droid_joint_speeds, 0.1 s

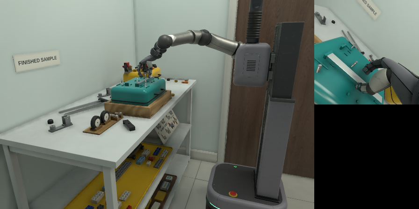R joints 114 -15 72 55 -93 -68 79, 565 217 924, 2 10 -99, 100 -6 2, 33, tips 13 16 105, 20 62 105, 5 62 105, -8 34 56. Torso joints 636. Base. Camera 83 1321 1153, 34 -89 -31, -94 -35 -1

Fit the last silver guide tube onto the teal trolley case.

[0.31, 0.69, -0.14, 0.84, 0.08, -0.20, 0.47, 0.57, 0.000, 0.000, 0.000, 0.000, 0.000, 0.000, 0.000, 0.000, 0.000, 0.000, 0.000, 0.000, 0.000, 0.000, 0.000, 0.00]
